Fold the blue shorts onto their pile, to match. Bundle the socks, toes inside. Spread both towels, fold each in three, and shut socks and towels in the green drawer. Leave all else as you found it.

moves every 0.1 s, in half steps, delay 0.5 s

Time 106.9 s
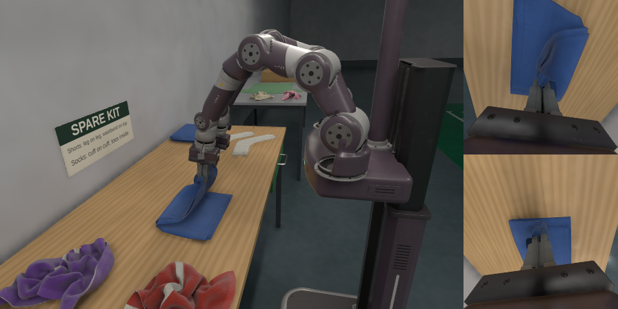C522 R477619512482598500595517475004e532510513 L469621482486599509404484524007e518513452

R507502498500500503500 L507500498502500504500
R512506497499500507500 L511506496503500505500
R519510495499500512500 L519510492505500509500
R526516493499500514500 L525512491507500513500
R530520491499500517500 L529516489509500515500
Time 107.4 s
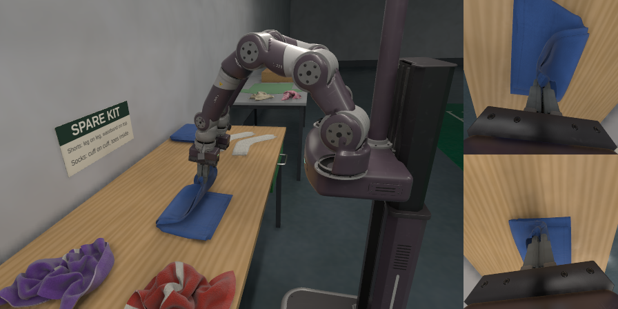C522 R477619512483598500595517475004e532510513 L469621482486599509404484524007e517512453

R532520492501500518500 L529520489510500516500
R533520493501500518500e517508495 L529520489510498516500
R532522492500498520500 L531518489508498516500
R532524492500500520500 L531520489509500517500
R529524492500500520500 L526520490511500519500
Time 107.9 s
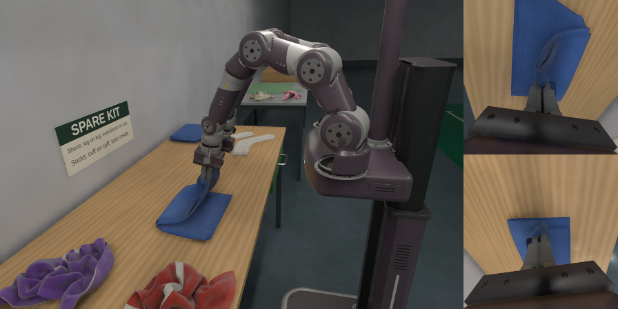C522 R481623511474596499594525475004e534509513 L473624480478597514406475523007e520511452

R529526492500500520500 L526526490511500519500
R526528493498500522500 L524528489511500519500
R526530493498500522500 L523528490511500519500
R528530494500500523500 L523528490511500519500
R525528494500500523500 L522526492511500519500
